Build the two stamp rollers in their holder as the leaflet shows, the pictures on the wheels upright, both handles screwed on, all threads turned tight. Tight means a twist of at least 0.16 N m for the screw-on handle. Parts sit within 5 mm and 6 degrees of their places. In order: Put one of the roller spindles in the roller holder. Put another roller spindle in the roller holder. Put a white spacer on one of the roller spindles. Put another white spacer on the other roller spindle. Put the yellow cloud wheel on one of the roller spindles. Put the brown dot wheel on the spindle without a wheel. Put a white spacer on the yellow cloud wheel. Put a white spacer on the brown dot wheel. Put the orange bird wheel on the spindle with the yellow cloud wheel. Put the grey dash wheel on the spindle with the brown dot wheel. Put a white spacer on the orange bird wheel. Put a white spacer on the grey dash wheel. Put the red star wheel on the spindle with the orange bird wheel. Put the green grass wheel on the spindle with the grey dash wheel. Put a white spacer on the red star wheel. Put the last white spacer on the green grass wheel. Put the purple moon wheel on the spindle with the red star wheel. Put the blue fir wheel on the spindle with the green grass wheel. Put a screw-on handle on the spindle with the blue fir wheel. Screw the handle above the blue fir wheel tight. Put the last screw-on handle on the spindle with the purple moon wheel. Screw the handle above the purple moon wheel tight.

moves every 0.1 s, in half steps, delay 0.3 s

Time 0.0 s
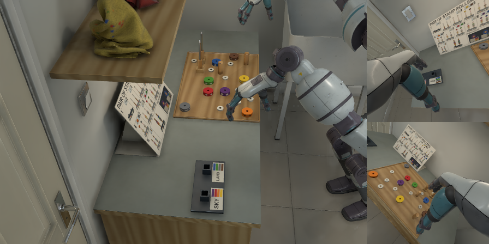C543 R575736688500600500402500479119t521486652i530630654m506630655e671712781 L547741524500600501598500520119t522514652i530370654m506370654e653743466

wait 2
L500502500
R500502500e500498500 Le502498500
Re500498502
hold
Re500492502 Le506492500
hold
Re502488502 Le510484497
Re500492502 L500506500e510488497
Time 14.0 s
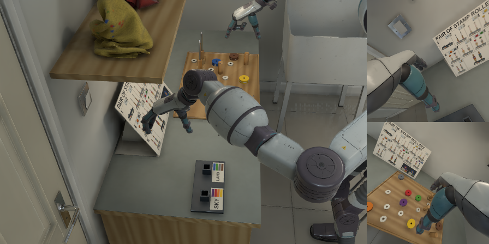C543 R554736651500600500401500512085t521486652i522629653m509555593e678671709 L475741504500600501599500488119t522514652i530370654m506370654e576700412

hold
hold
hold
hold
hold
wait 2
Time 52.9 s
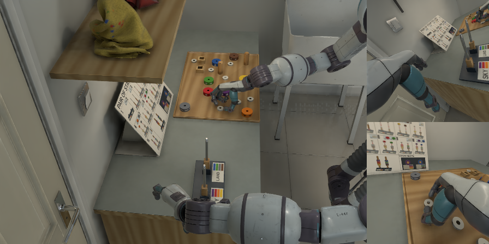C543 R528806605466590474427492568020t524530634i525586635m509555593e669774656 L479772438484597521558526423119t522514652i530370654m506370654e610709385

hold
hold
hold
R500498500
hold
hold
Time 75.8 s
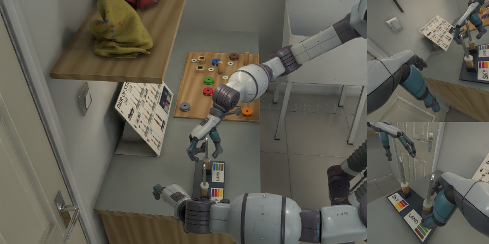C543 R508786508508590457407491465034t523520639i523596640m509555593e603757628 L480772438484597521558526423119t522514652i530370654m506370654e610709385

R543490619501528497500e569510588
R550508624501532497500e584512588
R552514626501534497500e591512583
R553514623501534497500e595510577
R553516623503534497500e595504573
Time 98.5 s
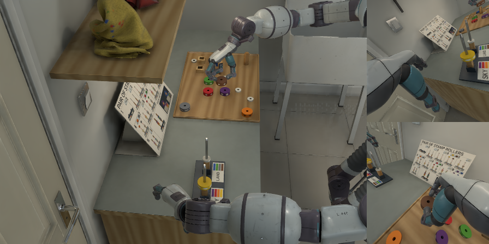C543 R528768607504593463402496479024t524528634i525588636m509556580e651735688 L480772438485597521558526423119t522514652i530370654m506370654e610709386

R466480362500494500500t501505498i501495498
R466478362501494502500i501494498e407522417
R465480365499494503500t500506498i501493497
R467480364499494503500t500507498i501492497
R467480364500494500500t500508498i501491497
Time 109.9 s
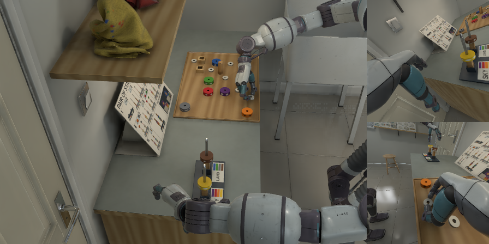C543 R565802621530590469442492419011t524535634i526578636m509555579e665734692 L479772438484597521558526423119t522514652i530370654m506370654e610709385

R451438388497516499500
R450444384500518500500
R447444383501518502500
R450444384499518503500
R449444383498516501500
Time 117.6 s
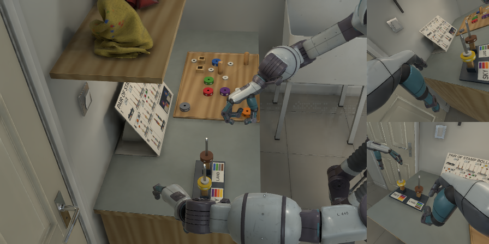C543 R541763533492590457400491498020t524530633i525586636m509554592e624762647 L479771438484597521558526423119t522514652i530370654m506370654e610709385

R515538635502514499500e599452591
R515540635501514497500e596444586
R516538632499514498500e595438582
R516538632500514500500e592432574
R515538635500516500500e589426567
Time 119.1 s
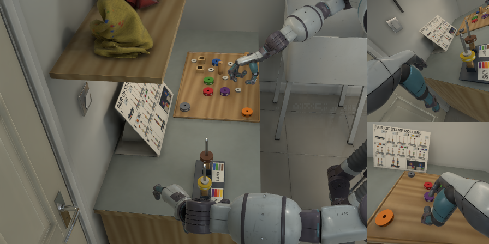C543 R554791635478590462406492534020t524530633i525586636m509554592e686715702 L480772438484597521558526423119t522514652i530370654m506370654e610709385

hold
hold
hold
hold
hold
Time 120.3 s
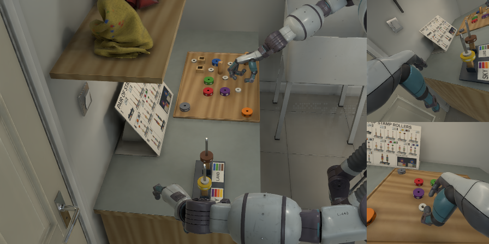C543 R554797643477590464408492537020t524530633i525586636m509554592e688713702 L480772437484597521558526423119t522514652i530370654m506370654e610709385

R500518500
hold
hold
hold
Rt500502500i500498500
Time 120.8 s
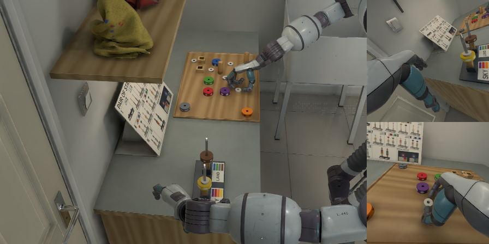C543 R552806640477590464408492538020t524530633i525586636m509554592e688724698 L479772438484597521558526423119t522514652i530370654m506370654e610709385

Rt500505500i501494500
R500502500
Ri501494500
Rt500502500i501495500
Ri501495500
Rt500502500i501495500
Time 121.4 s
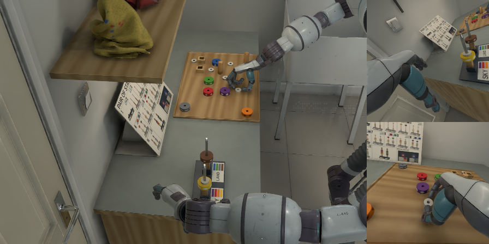C543 R552806640477590464408492538014t524533633i526582636m509554592e688724698 L480772438484597521558526423119t522514652i530370654m506370654e610709385

Rt500499499i500499499
Rt500501499i500497498m500500499
Rt500504498i500496497m500499496
Ri500495498
Rt500506498i501494498m500500496
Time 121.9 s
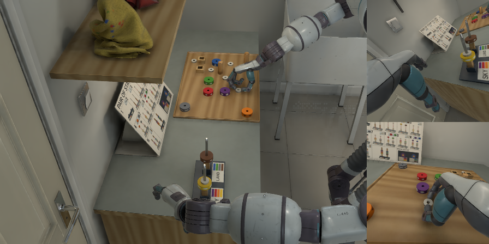C543 R552806640477590464408492538010t524535634i527577636m509554592e688724698 L480772438484597521558526423119t522514652i530370654m506370654e610709385

Rm500500496
R500502500i501493497m500500496
Rm500500496
hold
R501500502m500500496
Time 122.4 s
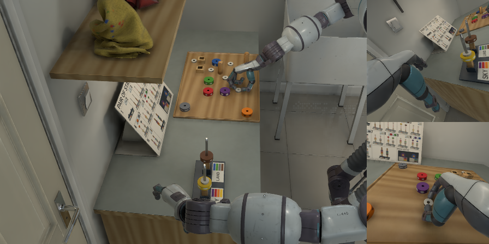C543 R552807640477590464408492538010t524535633i526577636m509554587e688724698 L480772438484597521558526423119t522514652i530370654m506370654e610709385

R501488502
R499470498
R496448491m500501498
R492436475500498500500e486472512
R478438442500492500500e468496502
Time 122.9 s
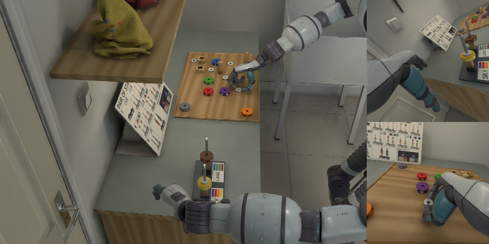C543 R552806640477590464408492538010t524535633i526577636m509554581e688724698 L480772438485597521558526423119t522514652i530370654m506370654e610709385

R464446409500484500500m500501499
R455454387500478500500
R453460383500478500500
R454462380500478500500
R454462380500480500500
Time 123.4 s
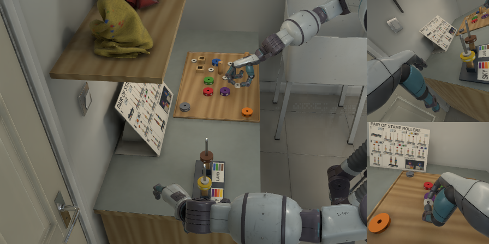C543 R548792629478590463406491533010t524535633i526577636m509555579e682722699 L480771438484597521558526423119t522514652i530370654m506370654e610709386

R454462380498480501500e407554454
R454462378498480501500
R453462381500478500500
R454460378500478500500
R454460380500480500500
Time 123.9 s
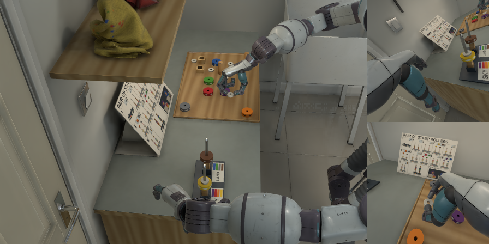C543 R537782599486590459401491515011t524535633i526577636m509556579e662738689 L480772438484597521558526423119t522514652i530370654m506370654e610709386

R454462380500480500500e398522432
R454462380498480501500e397514430
R453462381498480501500e398508426
R454464380500480500500e400506420
R454458380501480502500e403498417
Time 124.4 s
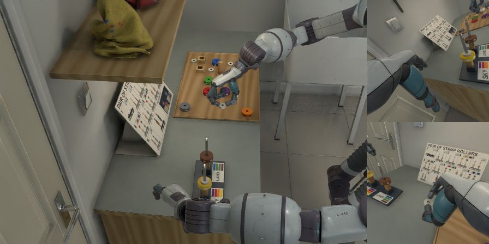C543 R526773568494590458400492496011t524535633i526577636m509556579e636748673 L480772438485597521558526423119t522514652i530370654m506370654e610709385

R456460380500480500500e406492414
R454464380498480501500e411488411
R455464387498480501500e416482414
R460466398499482503500e428480420
R470476424501488502500e449484439
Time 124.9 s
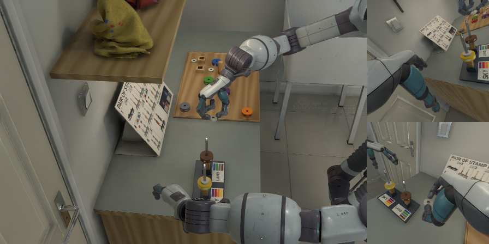C543 R514763537502590457403492478011t524535633i526577636m509556579e610748652 L479772438484597521558526423119t522514652i530370654m506370654e610709385

R482484451500494500500
R492492480498498501500
R498498494
hold
hold
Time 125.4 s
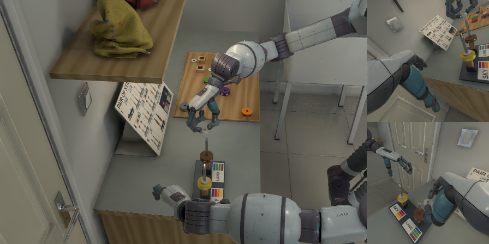C543 R506756514508591458407492465011t524535633i526577636m509556579e593743634 L479772437485597521558526423119t522514652i530370654m506370654e610709385

hold
hold
hold
hold
R508504484
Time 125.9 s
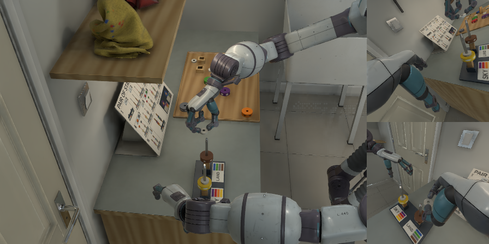C543 R505755513507590457407491465011t524535633i526577636m509556579e593744633 L479772438484597521558526423119t522514652i530370654m506370654e610709385

R515508468
R515514468
R508516482500500500500
R503520492
R501528497
R500546500
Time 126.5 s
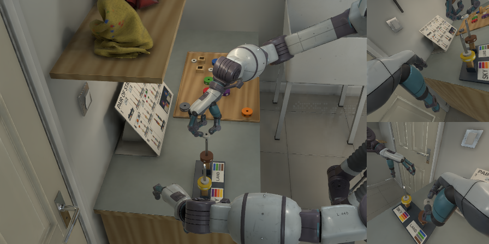C543 R508757509508590457407491465011t524535633i526577636m509556579e593745630 L480772438484597521558526423119t522514652i530370654m506370654e610709385

R500566500
R500578500
R500578500e522524500
R500562500
R501542502
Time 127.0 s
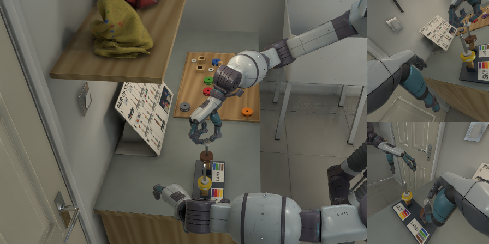C543 R508767508508590457407492465011t524535633i526577636m509556579e596749629 L480772438484597521558526423119t522514652i530370654m506370654e610709385

R502522499
hold
hold
hold
Rt500504499i501495498
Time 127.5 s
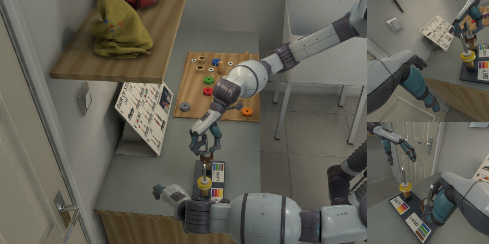C543 R508780508508590457407491465011t524535633i526577636m509556579e600754629 L479772438484597521558526423119t522514652i530370654m506370654e610709385

Rt500501499i500498499
R498498501t500499500i500501500
hold
R500498500t500498500i500501500
Rt500497500i499505500m500499504
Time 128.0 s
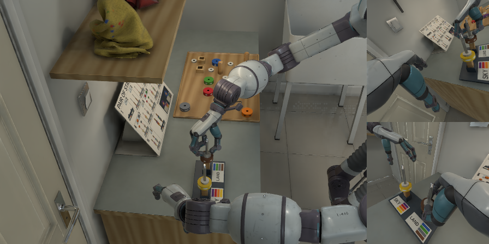C543 R508781508508590457407491465011t524535633i526577636m509556579e600754629 L480772438484597521558526423119t522514652i530370654m506370654e610709385

Rt500494500i499508500m500499508
Rt500492501i499510499m500498509
Rt500490503i499510499m500500509
Rt496490509i498511505
Rt497494507m500501504
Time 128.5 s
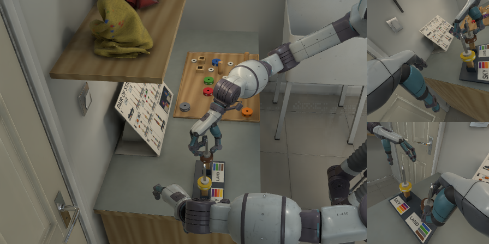C543 R508780508508590457407491465018t524530633i525584636m509554584e600754629 L480772438484597521558526423119t522514652i530370654m506370654e610709385

Rt498498502
Rt501501498
Rt501501498
R499496503
R499478507t501500500i500499500
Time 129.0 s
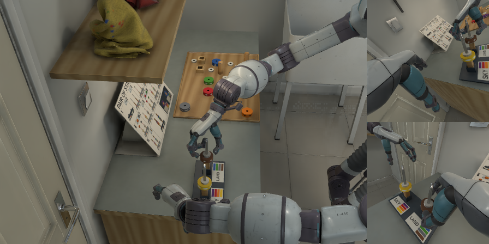C543 R508780508508590457407491465035t521520640i523596641m509555592e600754629 L480772438484597521558526423119t522514652i530370654m506370654e610709385

R501458519
R512452549
R528460584
R546488606502498499500e549486597
R558512612e564488601
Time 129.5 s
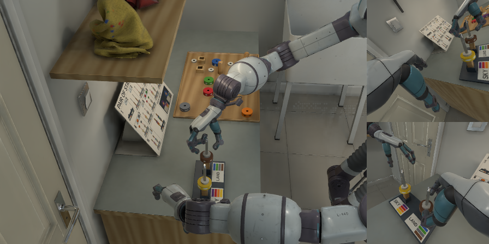C543 R508775510507590457407491465034t523521639i523596641m509555592e600753630 L479772437484597521558526423119t522514652i530370654m506370654e610709385

R560528614503498497500e575490601
R562530613e580488599
R564532612503498497500e584482597
R564532612e587474594
R562528613502498499500
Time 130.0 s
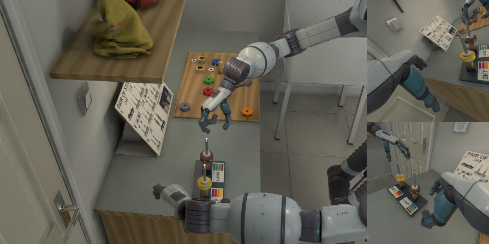C543 R521775537508591459407492465034t523521639i523596641m509555592e612750653 L480772438484597521558526423119t522514652i530370654m506370654e610709386

R561528615502498499500
R562532613503498497500
R561530611503498497500
R561530611
R560528614502498499500
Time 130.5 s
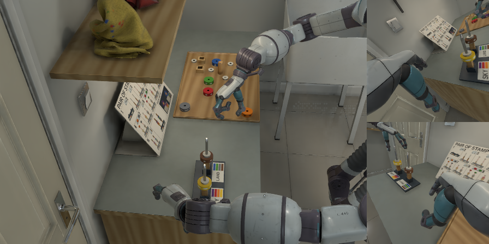C543 R536782566508592461407493464034t523521639i523596641m509555592e635743676 L480772438484597521558526423119t522514652i530370654m506370654e610709385

R559528605
R553524595503498497500
R540520570
R524512546
R511508521
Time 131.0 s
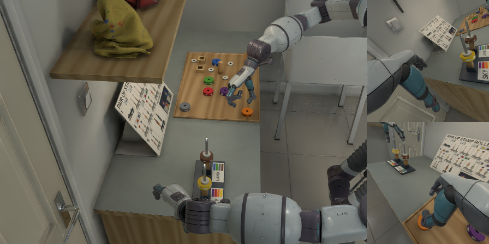C543 R552789593509592463407494463034t523521639i523596641m509555592e658728694 L480771438484597521558526423119t522514652i530370654m506370654e610709385

hold
R500500500500500500500
hold
hold
hold
hold
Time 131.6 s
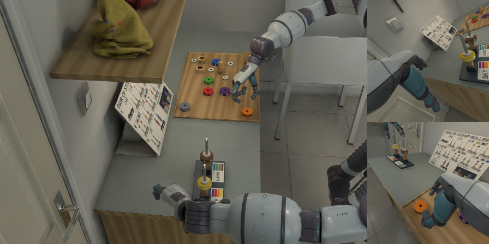C543 R556792602510593463408495462034t523521639i523596641m509555592e665721699 L479772438484597521558526423119t522514652i530370654m506370654e610709385

R503518486e494508496
R506536474
R508550468
R505550476
R505544485
R502534495
R500518500
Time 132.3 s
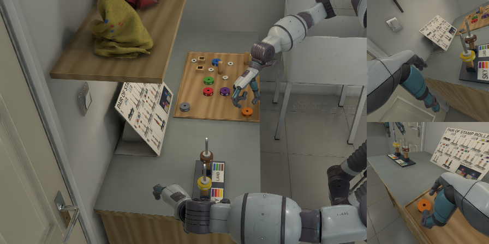C543 R557798598510592463408495462034t523521639i523596641m509555592e664725697 L480772438485597521558526423119t522514652i530370654m506370654e610709385

hold
R500502500
hold
Rt501501497i501499497
Rt501505494i501495494
